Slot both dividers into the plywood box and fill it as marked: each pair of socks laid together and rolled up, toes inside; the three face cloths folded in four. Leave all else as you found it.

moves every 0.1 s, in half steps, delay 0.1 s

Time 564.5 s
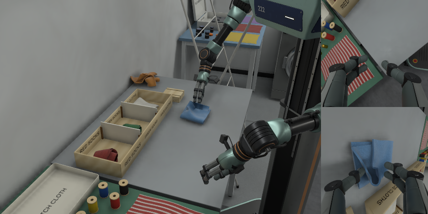C530 R543687587477577441472436428042t500470646i512529647m488529647e598574632 L536676437454585526585533542030t500524646i512477647m488477647e636614450

R505486512513500494500
R505480506518500493500
R504478505519500492500
R503482503516500494500
R501486502512500495500
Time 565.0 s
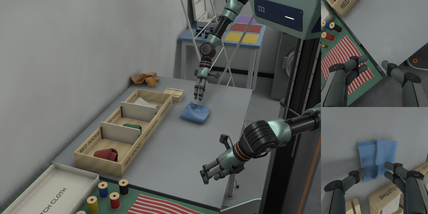C530 R544683590482586452469449420042t500470646i512529647m488529647e593565638 L536676437454585526585533542030t500524646i512477647m488477647e636614450

R502492499506500498500
R502496499
R502498499
hold
Rt500499500
R503500495504498499500
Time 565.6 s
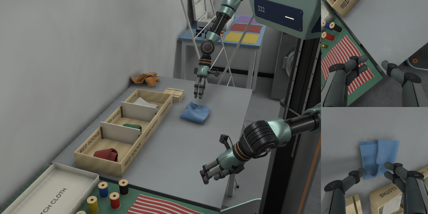C530 R544682590483588456468453418042t500470646i512529647m488529647e591564638 L536676437454585526585533542030t500524646i512477647m488477647e636614450

R504500489509496498500t500498500i500502500m500502500
R506502482513494497500
R508504475517492496500t500497500i500503500m500503500
R508508472520490496500t500498500
R508510472523488494500t500497500i500503500m500503500
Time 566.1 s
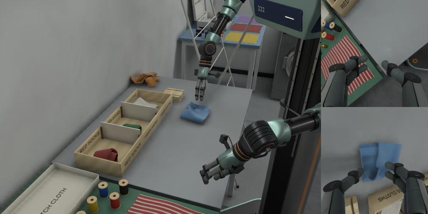C530 R546683586488593465472463411047t500467646i512531647m488531647e595569635 L536676437454585526585533542030t500524646i512477647m488477647e636614450

R508510472523488494500
R508510475521490493500i500502500m500502500
R506512482518492493500
R503512487513494494500
R502514493509498498500
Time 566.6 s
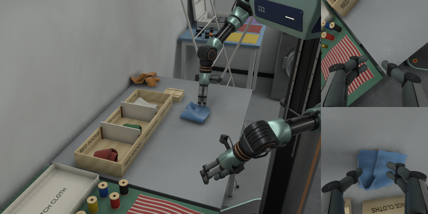C530 R547687581496598482479482404051t500465646i512534647m488534647e603582625 L536676437454585526585533542030t500524646i512477647m488477647e636614450

R502518496506500498500
R502520499504500499500
R502520499
R502516499503500500500
R502512499t500501500i500499500m500499500
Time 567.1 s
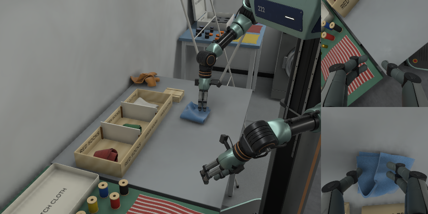C530 R548692580497599487479486403052t500465646i512534647m488534647e606588619 L536676437454585526585533542030t500524646i512477647m488477647e636614450

R501506502
Rt500503500i500497500m500497500
R503498503t500505499m500496499
R501498504498500501500t500503500i500497500m500497500
R502500506t500503500m500498500
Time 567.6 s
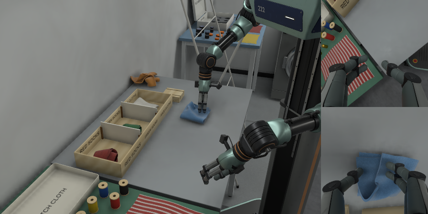C530 R548693581497599487479487403045t500469645i512531647m488531646e606588619 L536676437454585526585533542030t500524646i512477647m488477647e636614450

R502500506497500500500t500507499i500494499m500494499
R502498506497500500500t500501500i500499500m500499500
R502498506t500506499i500495499m500495499
R504500505498500501500t500511497i500491498m500491498
R503500503497500500500t500516495i500487497m500488497
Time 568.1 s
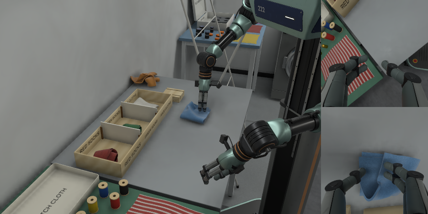C530 R548693582497599485479485403035t500475645i512527646m488526646e605587621 L536676437454585526585533542030t500524646i512477647m488477647e636614450

R503498503t500513496i500489498m500489498
R501498502498500501500t500509498i500492499m500492499
Rt500489505i500506503m500506503
hold
hold
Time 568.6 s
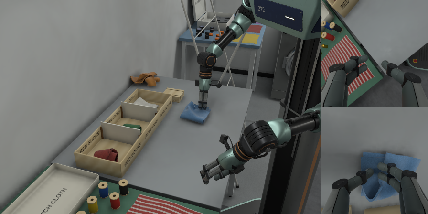C530 R548693583496599484479483404017t500484643i512518645m488517645e605586621 L536676437454585526585533542030t500524646i512477647m488477647e636614450

hold
hold
R500494503496502501500t500499500
R495486507490504503500t500500499
R490480510481506505500t500500499
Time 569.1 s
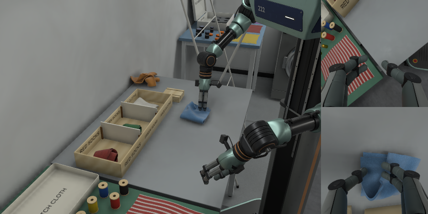C530 R548693583496598482478481404029t500476646i512523647m488522647e604583624 L536676437454585526585533542030t500524646i512477647m488477647e636614450

R490476513477508506500t500501500i500499500m500499500
R489480515475510508500
R487484513474508506500
R485492510474508506500
R485498507475508508500
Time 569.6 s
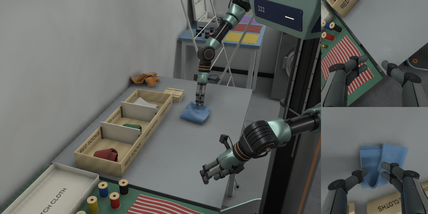C530 R545688586489592463473462412028t500477645i512522647m488522646e598574632 L536676437454585526585533542030t500524646i512477647m488477647e636614450

R485500504476506509500
R485498504476506509500
R484498503476506509500
R486500501478504508500
R489500499484504508500
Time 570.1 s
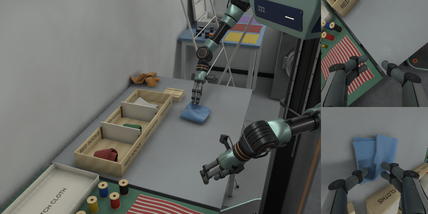C530 R540688588480581445472441424027t500477645i512522647m488521646e596575632 L536676437454585526585533542030t500524646i512477647m488477647e636614450

R491498495489502506500
R494498489
R494500484
R495502478
R492502475i500499500
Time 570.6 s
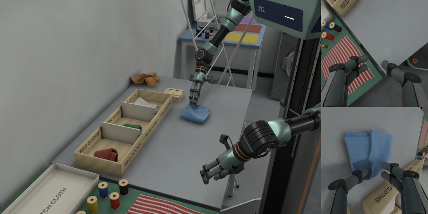C530 R537688586476575438473434430027t500477645i512522647m488521646e597579629 L536676437454585526585533542030t500524646i512477647m488477647e636614450

R491502474t500504499i500497499m500497499
R491504474t500501500i500499500m500500501
R493504479t500503499i500497499m500498499
R496502485t500501500i500498500m500498500
Rt500502500
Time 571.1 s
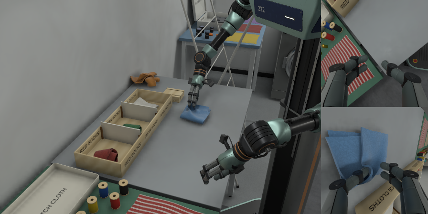C530 R535689579476575438473434430023t500480645i512519646m488520646e597584626 L536676437454585526585533542030t500524646i512477647m488477647e636614450

R502502499497500500500i500498501m500498501
Ri500499500m500499500
R501502502t500504499i500497499m500497499
R503502503498500501500t500504501i500495500m500495500
R503502503
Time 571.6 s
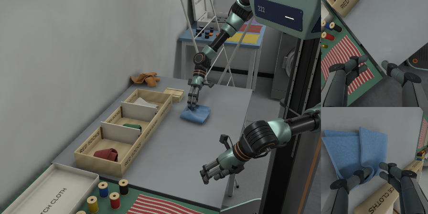C530 R535690579476574437473433431019t500482645i512517646m488518646e597585625 L536676437454585526585533542030t500524646i512477647m488477647e636614450

R503500503t500503501i500496501m500496501
R503500503498500501500t500505500i500495500m500495500
Rt500506500i500495500m500495500
R503500500t500506500i500494500m500494500
Rt500505500i500495500m500495500
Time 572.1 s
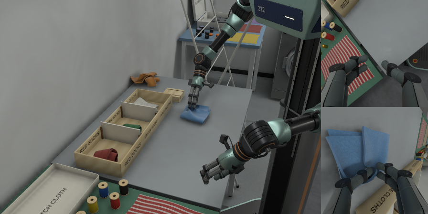C530 R535691580475573436474432432005t500489646i512510647m488511647e597585625 L536676437454585526585533542030t500524646i512477647m488477647e636614450

Rt500506500i500494500m500494500
Rt500506500i500494500m500494500
Rt500507499i500493499m500493499
Rt500506498i500495498m500495498
Rt500510495i500491496m500491496
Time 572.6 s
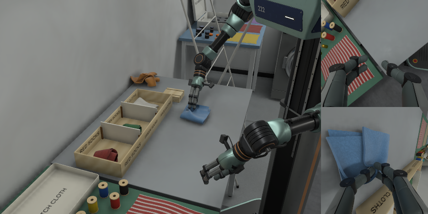C530 R535691580475573436474432432000t500493647i512505648m488506648e597585625 L536676437454585526585533542030t500524646i512477647m488477647e636614450

Rt500514493i500489495m500489495
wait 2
R501496502
R501492507502500499500
R503488513504500499500
R503488516504500499500
R504490517
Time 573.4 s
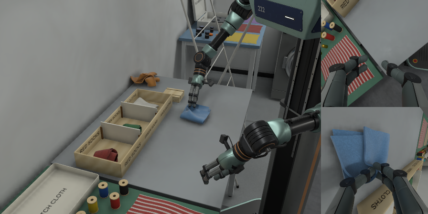C530 R535689582476574438473433430000t500493647i512505648m488506648e597583626 L536676437454585526585533542030t500524646i512477647m488477647e636614450

R504490517502500499500
R504494517
R504498517
R504500517
R504502517
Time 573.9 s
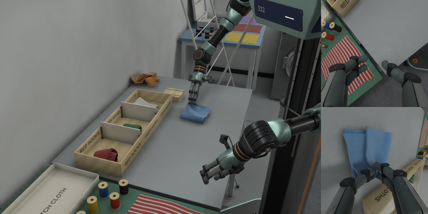C530 R536688588477575438473434430000t500493647i512505648m488506648e595579630 L536676437454585526585533542030t500524646i512477647m488477647e636614450

R504502517
R504502515
R505500512
R504500507
hold
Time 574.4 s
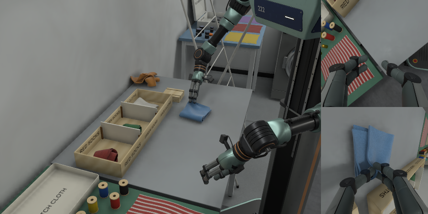C530 R537689592477575438473434430000t500493647i512505648m488506648e595579630 L536676437454585526585533542030t500524646i512477647m488477647e636614450

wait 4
R500498497
hold
hold
hold
R502502499498500501500
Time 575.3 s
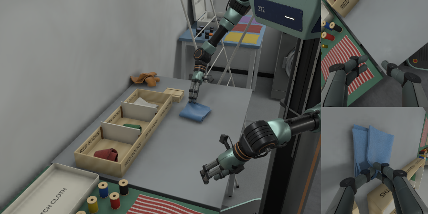C530 R537689591477575438473434430000t500493647i512505648m488506648e595579630 L536676437454585526585533542030t500524646i512477647m488477647e636614450

R500504500495500504500
R500504500494502502500
R500502500494500502500t500513494
R499502498t500509495i500494496m500492496
R499500496500500500500t500504497i500498498m500497498
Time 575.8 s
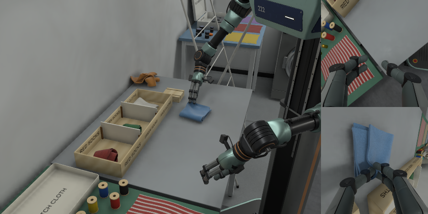C530 R536690591475572435474430433000t500493647i512505648m488506648e595582628 L536676437454585526585533542030t500524646i512477647m488477647e636614450

R499496496t500493499i500508499m500507499
R501494494503500500500t500499499i500503499m500501499
R501494494504500499500t500490499i500511499m500510499
R501494494t500496500i500504500m500504500
R499492496503500497500t500489500i500511500m500511500
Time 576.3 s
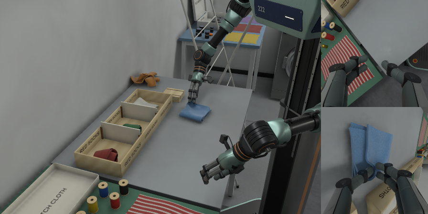C530 R536689590475573437473432432011t500485645i512513646m488513646e595580629 L536676437454585526585533542030t500524646i512477647m488477647e636614450

R500492497504500499500t500496500i500504500m500504500
R503492503504500499500t500492500i500508500m500508500
R506492511504500499500t500497500i500504500m500504500
R508492516506500498500t500494500i500506500m500506500
R509492521506500498500t500497500
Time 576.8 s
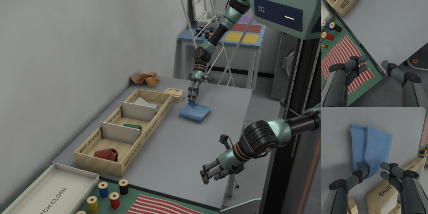C530 R536687592477577440472436429027t500477646i512522646m488522647e594576632 L536676437454585526585533542030t500524646i512477647m488477647e636614450

R509490521506500498500t500496500i500504500m500504500
R508488516507500496500t500496500i500504500m500504500
R508486506512500495500i500504500m500504500
R507482499515502496500t500497500i500504500m500504500
R507476496516504494500t500497500
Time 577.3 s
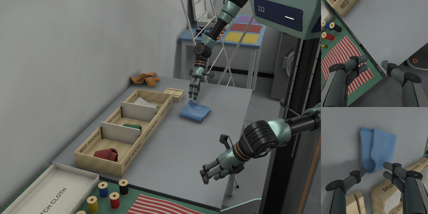C530 R538685596479583448470444423039t500472646i512528646m488528647e591568636 L536676437454585526585533542030t500524646i512477647m488477647e636614450

R509476495518504493500t500497500i500502500m500502500
R508480494515502493500
R506486495509502495500i500501500m500501500
R503490497506502498500
hold
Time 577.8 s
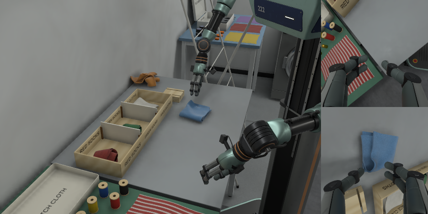C530 R540680595482589458465454418044t500469646i512530646m488529647e585560640 L536676437454585526585533542030t500524646i512477647m488477647e636614450

hold
hold
R503498487503502497500
R502498477506504495500
R501498470511506494500
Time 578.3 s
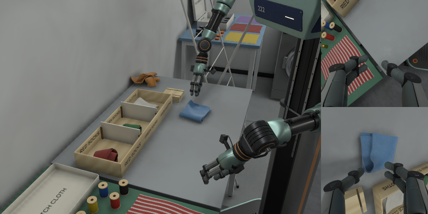C530 R540680593483590460463457418044t500469646i512530646m488530647e586561640 L536676437454585526585533542030t500524646i512477647m488477647e636614450

R500498466512506493500
R499498464514508491500
R497498456521510491500
R495498450527510488500
R492498450527510488500
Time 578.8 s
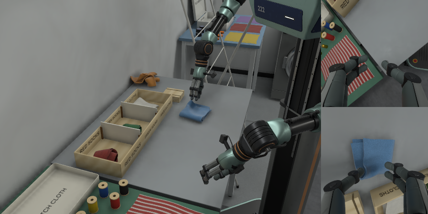C530 R539680583489597477454475415044t500469646i512530646m488530647e594573633 L536676437454585526585533542030t500524646i512477647m488477647e636614450

R491498458525506490500
R491500464524502491500
R489502468522500489500t500501500
R487506472524500488500
R485508473525500487500m500499500
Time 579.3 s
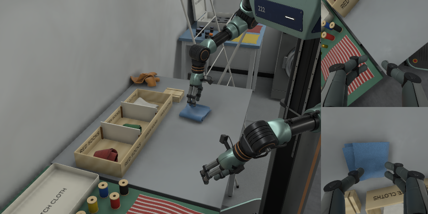C530 R536681574498600499450498413044t500469646i512530646m488530647e602596612 L536676437454585526585533542030t500524646i512477647m488477647e636614450

R485510473524500485500t500501500i500499500
R487512475524500485500i500499500
R489514478523500486500t500505499i500497500m500497499
R490514482518500488500t500501500i500499500m500499500
R493514488514500491500
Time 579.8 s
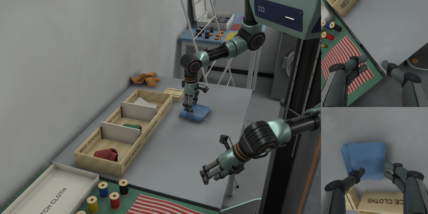C530 R533685568511597520451523416038t500472645i512528646m488528646e597610587 L536676437454585526585533542030t500524646i512477647m488477647e636614450

R496516493509500495500
R500522497506500498500
R501526502
R501528502502500499500
R501530502
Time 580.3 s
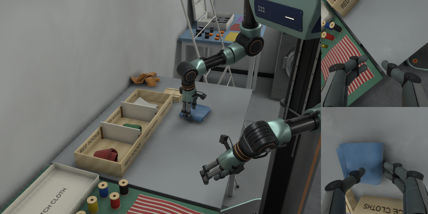C530 R532691567515596525452529417040t500471646i512528646m488528647e594612580 L536676437454585526585533542030t500524646i512477647m488477647e636614450

R500524500
R502518499502500499500i500499500m500499500
R503508500504500499500
R503502500506500498500t500501500i500500501
R503498503507500496500t500505499i500498500m500497499
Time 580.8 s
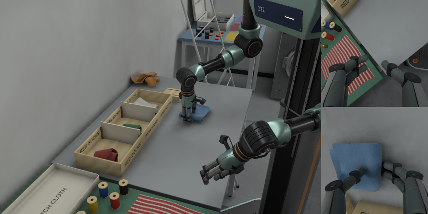C530 R532696567516595528453532418039t500471646i512528647m488527647e592613578 L536676437454585526585533542030t500524646i512477647m488477647e636614450

R503498503509500495500t500504500i500496500m500496500
R504500505511500494500t500501500i500498500m500499500
R504500505511500494500t500504499i500496499m500496499
R504498505511500494500t500510497i500492498m500492498
R505498503511500494500t500513496i500489497m500490497
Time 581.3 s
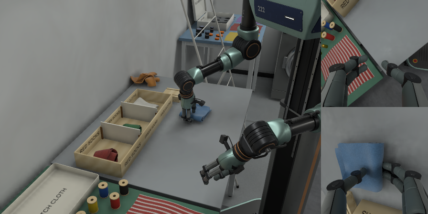C530 R533696568521591535454541421030t500476645i512524646m488524646e590614574 L536676437454585526585533542030t500524646i512477647m488477647e636614450

R503498503507500496500t500511497m500491498
R503500503504500499500t500507498i500493499m500493499
R504500502502500499500t500505499i500495499m500495499
R503498500502500499500t500505499i500495499m500495499
Rt500505499
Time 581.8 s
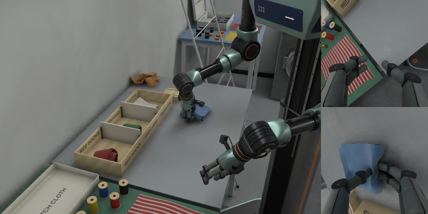C530 R533696569523589540456546423009t500488642i512513644m488513644e589615572 L536676437454585526585533542030t500524646i512477647m488477647e636614450

Rt500506498i500495499m500495499
hold
Rt500506498i500495499
Rm500495499
hold
Rt500507498i500495499
Rm500494499
hold
Rt500508497i500494498
R503494503m500493498
R505484506498500501500i500494498
R508470509497502503500
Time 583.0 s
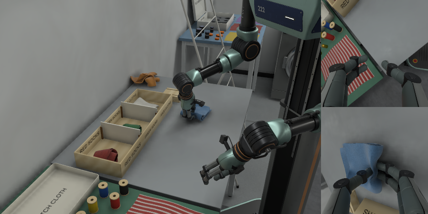C530 R533694569523589540455546423006t500489643i512512645m488512645e589614572 L536676437454585526585533542030t500524646i512477647m488477647e636614450

R509458511494502502500t500508497i500494498
R509452511493502504500
R507450512494502505500i500493498
R507450512494502505500t500509497
R505452512493504504500
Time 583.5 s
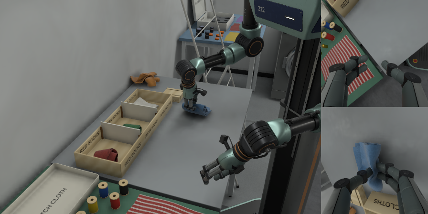C530 R535683571520591535453540422006t500489643i512511645m488512646e594613579 L536676437454585526585533542030t500524646i512477647m488477647e636614450

R505452512491508505500m500492497
R505452512491508508500i500492497
R503450510489510509500t500509496m500491497
R502450512488510507500
R503454510488510507500
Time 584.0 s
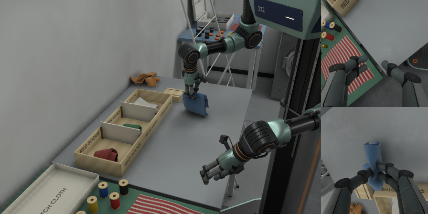C530 R535669574516596524444529422005t500490644i512511646m488512646e596606598 L536676437454585526585533542030t500524646i512477647m488477647e636614450

R504460507489510506500
R502470506491508505500
R501478504494504502500
R501488502496502501500
R502494499
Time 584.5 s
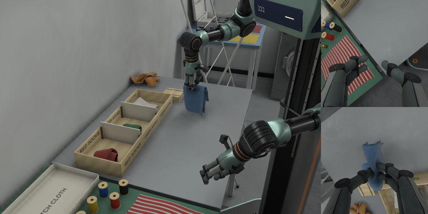C530 R536662576513598516439521424005t500490644i512511646m488512646e593599611 L536676437454585526585533542030t500524646i512477647m488477647e636614450

hold
R503498500
hold
hold
hold
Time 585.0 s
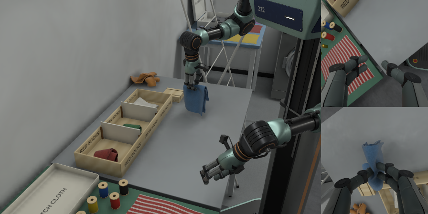C530 R536662576513598516438520424005t500490644i512511646m488512646e592598613 L536676437454585526585533542030t500524646i512477647m488477647e636614450

hold
hold
R501498502
hold
hold
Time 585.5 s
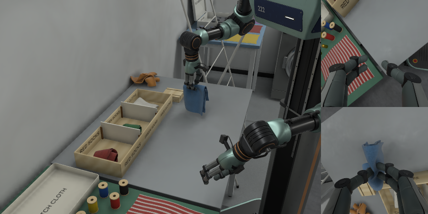C530 R536662576513598516438521424005t500490644i512511646m488512646e592598613 L536676437454585526585533542030t500524646i512477647m488477647e636614450

hold
hold
hold
hold
hold
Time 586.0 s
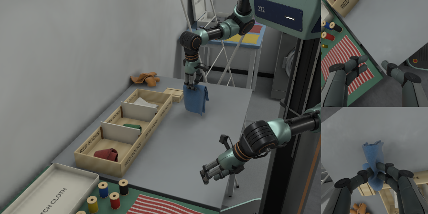C530 R536662576513598516438521424005t500490644i512511646m488512646e592598613 L536676437454585526585533542030t500524646i512477647m488477647e636614450

hold
hold
hold
hold
hold
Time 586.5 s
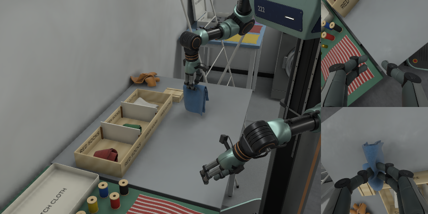C530 R536662576513598516438521424005t500490644i512511646m488512646e592598613 L536676437454585526585533542030t500524646i512477647m488477647e636614450

hold
hold
hold
hold
hold
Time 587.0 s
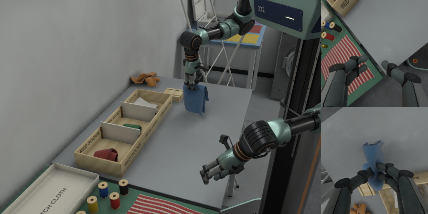C530 R536662576513598516438521424005t500490644i512511646m488512646e592598613 L536676437454585526585533542030t500524646i512477647m488477647e636614450

hold
hold
hold
hold
hold
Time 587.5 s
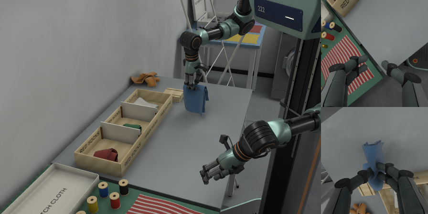C530 R536662576513598516438521424005t500490644i512511646m488512646e592598613 L536676437454585526585533542030t500524646i512477647m488477647e636614450

hold
hold
hold
hold
R503498500501502502500
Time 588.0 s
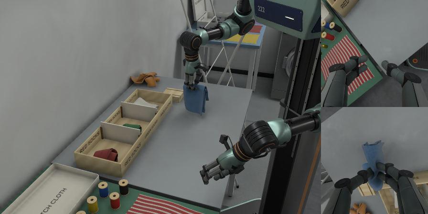C530 R536662576513598516438521424005t500490644i512511646m488512646e592598613 L536676437454585526585533542030t500524646i512477647m488477647e636614450

R502496499501504502500
R500494500500508503500
R497490500498512504500
R496488501498516507500
R496488501498518507500
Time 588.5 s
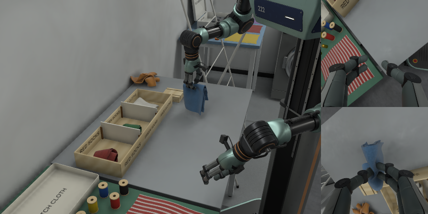C530 R535660576511598514431518430004t500490643i512511646m488512646e591595616 L536676437454585526585533542030t500524646i512477647m488477647e636614450

R496486501498520507500
R493484501498524507500
R493482501496526508500
R492482499498528510500
R490480500498530510500
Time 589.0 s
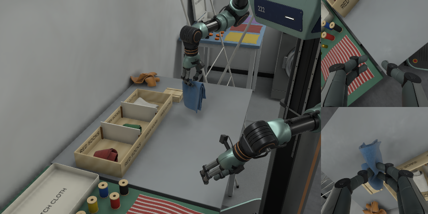C530 R532656576507599510416511447004t500490643i512511646m488512646e586588624 L536676437454585526585533542030t500524646i512477647m488477647e636614450

R490480500496532508500
R490480500495532507500
R488480502494534508500
R486482501495536509500
R487484500496536508500
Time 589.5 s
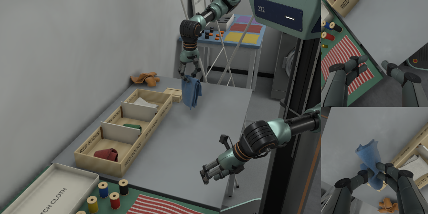C530 R528651577501600505403502475004t500490643i512511646m488512646e576574634 L536676437454585526585533542030t500524646i512477647m488477647e636614450

R487482500495536507500
R487482500495534504500
R486484499495536504500
R486488501495534504500
R486490501495532504500
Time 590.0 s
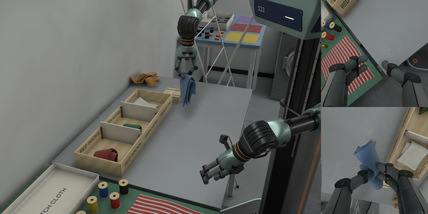C530 R524648577498600502400498505004t500491643i512511646m488512646e566562638 L536676437454585526585533542030t500524646i512477647m488477647e636614450

R484490500497532503500
R484492500498532501500
R484492500498532501500
R482494500497534500500
R477494501497534500500
